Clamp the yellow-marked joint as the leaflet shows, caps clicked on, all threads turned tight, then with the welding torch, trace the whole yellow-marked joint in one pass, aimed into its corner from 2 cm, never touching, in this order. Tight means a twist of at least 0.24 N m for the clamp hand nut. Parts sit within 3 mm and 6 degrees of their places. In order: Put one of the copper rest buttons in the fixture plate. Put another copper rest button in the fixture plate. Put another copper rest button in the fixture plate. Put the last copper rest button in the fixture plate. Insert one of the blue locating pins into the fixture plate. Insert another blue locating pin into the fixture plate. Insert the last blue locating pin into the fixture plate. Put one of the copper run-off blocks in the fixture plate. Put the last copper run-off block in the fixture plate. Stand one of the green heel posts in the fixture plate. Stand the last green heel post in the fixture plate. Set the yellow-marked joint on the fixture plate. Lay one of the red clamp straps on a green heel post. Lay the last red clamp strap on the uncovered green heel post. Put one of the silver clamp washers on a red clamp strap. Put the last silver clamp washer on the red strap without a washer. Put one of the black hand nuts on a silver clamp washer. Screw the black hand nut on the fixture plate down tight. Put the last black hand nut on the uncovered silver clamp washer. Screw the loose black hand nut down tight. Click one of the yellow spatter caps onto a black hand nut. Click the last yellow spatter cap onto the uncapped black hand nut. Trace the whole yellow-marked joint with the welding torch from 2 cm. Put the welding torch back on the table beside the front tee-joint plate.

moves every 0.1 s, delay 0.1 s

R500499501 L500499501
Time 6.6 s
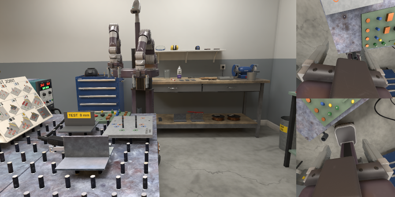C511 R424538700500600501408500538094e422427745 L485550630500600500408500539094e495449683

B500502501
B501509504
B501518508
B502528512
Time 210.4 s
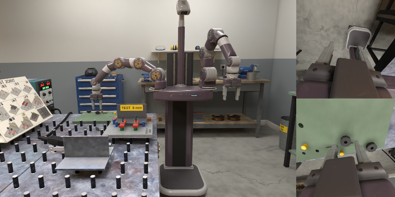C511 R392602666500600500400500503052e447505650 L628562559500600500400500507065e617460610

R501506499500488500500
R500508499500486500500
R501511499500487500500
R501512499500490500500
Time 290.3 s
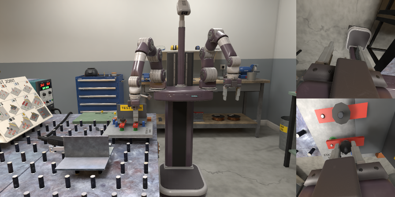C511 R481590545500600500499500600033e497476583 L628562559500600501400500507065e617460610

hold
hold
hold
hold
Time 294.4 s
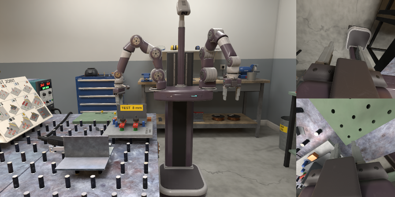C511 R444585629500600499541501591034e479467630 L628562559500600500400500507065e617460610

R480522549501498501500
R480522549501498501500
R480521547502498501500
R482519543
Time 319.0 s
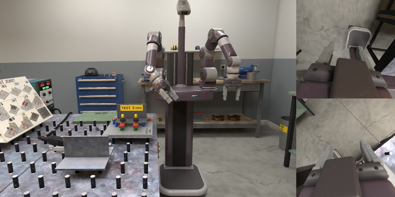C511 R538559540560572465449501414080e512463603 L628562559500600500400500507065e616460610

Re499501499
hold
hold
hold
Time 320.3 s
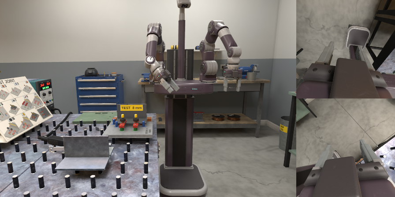C511 R539543541562571465451500413080e512449604 L628547559500600500400500507065e616446611

R500479500e500478498 L500480500e500478498
R500486501e499483496 L500486501e501482496
hold
hold
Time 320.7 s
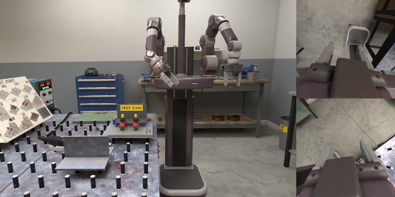C511 R539535540562571465451500413080e512440603 L629539559500600500400500507065e617437610

hold
hold
hold
B500500499
B501502496
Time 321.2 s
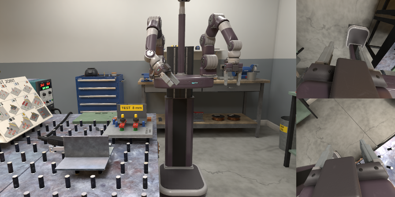C511 R539535540562571465451500413080e512440603 L629539559500600500400500507065e617436610

B502504489
B503507481
B504509474
B506511467
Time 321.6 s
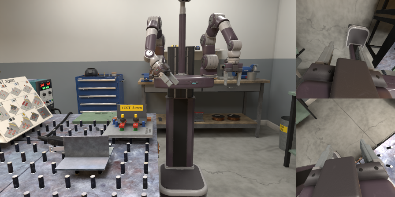C511 R537535541561571463448500414080e512440604 L627539557500600500400500510065e617436608

B508514461
B509516454
B510518447
B511520441
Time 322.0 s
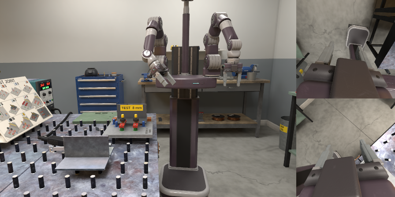C511 R532535541556571457439500421080e513440606 L623539547500600500402500520065e618436599

B512522436
B512524432
B514525427
B515527423
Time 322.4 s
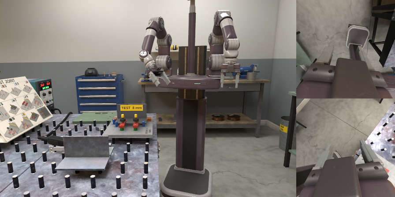C511 R522535543548571448426500433080e516440611 L613539533500600500407500538065e618436585

B516528420
B516529417
B517529414
B517529412
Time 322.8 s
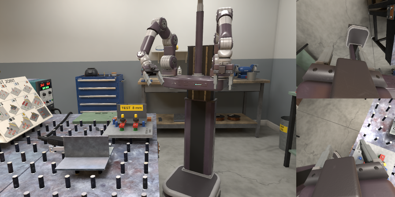C511 R512535549534571438413500452080e521440616 L598539518500600500418500558065e614436567

B517530412
B517530412
B517530412
B517530412
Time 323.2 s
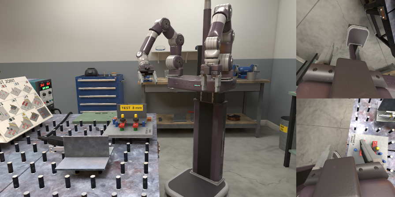C511 R501535557518571431403500475080e527440620 L577539506500600500436500577065e605436550

B517530413
B517529416
B516528419
B515527422
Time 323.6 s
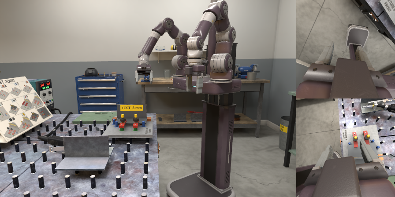C511 R493535568500571429400500500080e534440622 L554539499500600500457500590065e592436535

B514525425
B514524429
B513523434
L500499501 B511521440
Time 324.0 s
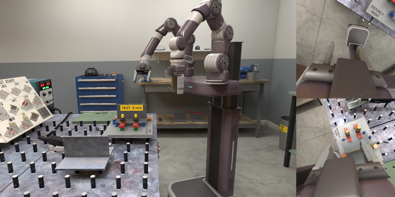C511 R489535579485571431402500522080e540440623 L533539499501600500477500597065e578436525

B510518446
B509516452
B508515458
B506513465
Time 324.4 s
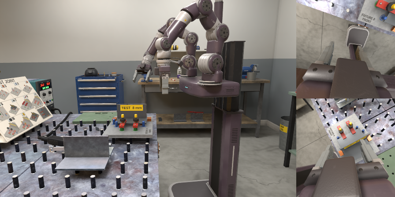C511 R487535587474571434407500537080e545440623 L517539501501600500493500600065e566436520

B505510472
B504507479
B502505486
B501502493
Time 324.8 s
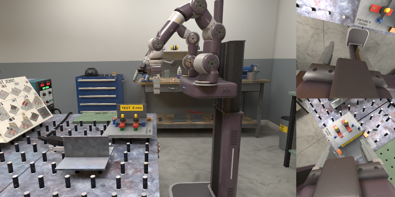C511 R487535592468571437411500545080e547440622 L509539503501600500502500600065e560436518

B500501496
B498503492
B497506485
B496508478
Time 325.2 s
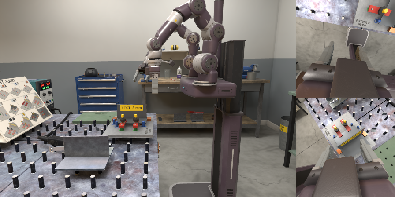C511 R487535593467571437412500547080e549440622 L508539504501600500504500600065e559436517

B494511471
B493514464
B492516457
B491518451
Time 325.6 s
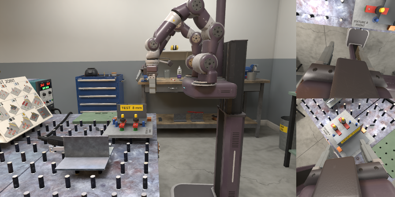C511 R491535597462571440416500554080e555440621 L505539507501600500512500599065e557436516

B490520445
B489523440
B488525435
R501499499 B487526430
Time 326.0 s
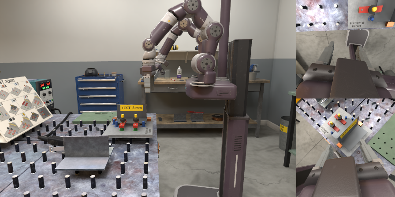C511 R501535604453571447425500566080e567440617 L501539513500600500527500596065e553436513

B487528426
B486530422
B486531419
B486531416
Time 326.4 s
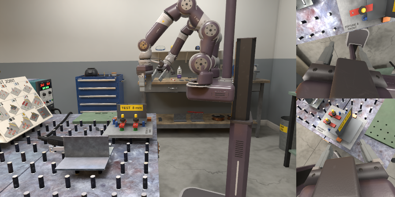C511 R515535610443571458441500580080e583440609 L496539521500600500547500588065e547436511

B485532413
B485533412
B485534411
B485534411
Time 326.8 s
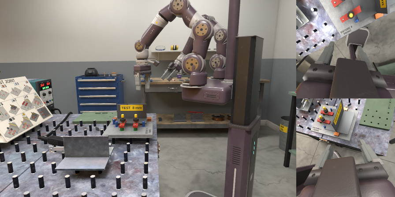C511 R533535614434571473462500593080e599440597 L492539532500600500567500574065e539436510

B484534411
B485533412
B485533414
B485532416
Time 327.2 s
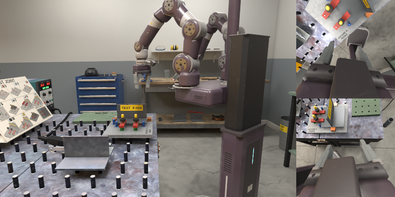C511 R552535613430571491487500599080e611440580 L492539544500600500584500555065e532436511

B486531418
B487530421
B487529425
B487527429
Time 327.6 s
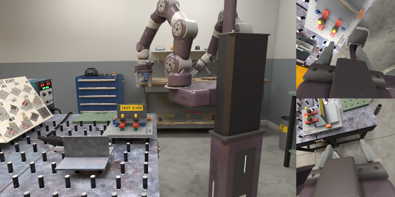C511 R569535608430571508511500599080e618440562 L494539555500600500594500533065e525436514

B488525433
B489523438
B490521444
B491518450
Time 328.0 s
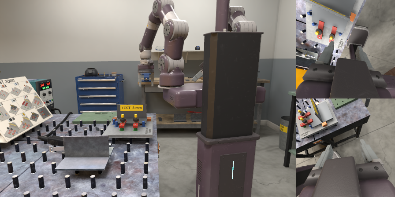C511 R581535601432571521530500595080e620440546 L497539564500600500599500514065e520436517

B492516456
B493514462
B494512469
B495509476
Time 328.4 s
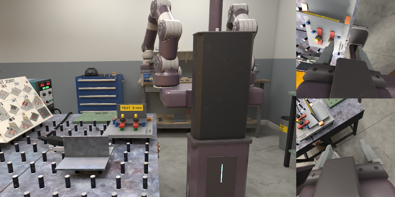C511 R589535595436571530542500591080e620440535 L501539569500600500600500501065e517436520

B496506483
B498503490
hold
hold
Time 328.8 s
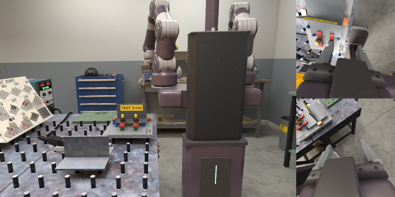C511 R591535592438571533547500588080e620440530 L502539571500600500600500496065e516436521

hold
hold
hold
L492502494500498500500
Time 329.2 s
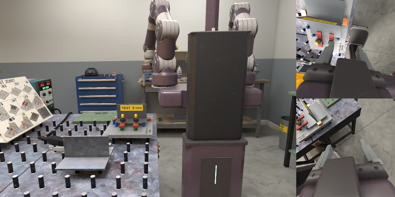C511 R592535592438571533547500588080e620440530 L503539571500600499600500496065e516436521

Re500500499 L484506488500495500500e495496501
L473511480501492501500
L464514474501489501500
L459516470501488501500
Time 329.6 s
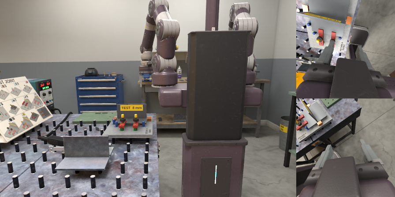C511 R592535592438571533547500588080e620440530 L496541567500600500600500502065e514436521

L457517470500487502500
L457518469500487502500
L456518469500487502500
L456517469500487502500
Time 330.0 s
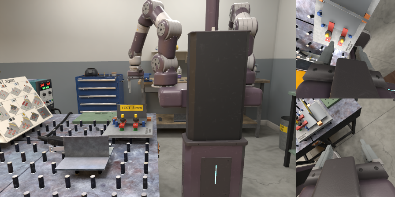C511 R592535592438571533547500588080e620440530 L479549556500600501598500520065e507438520

L456517469500487502500
L456517469501487502500
L456518469500487502500
L456518469500487502500
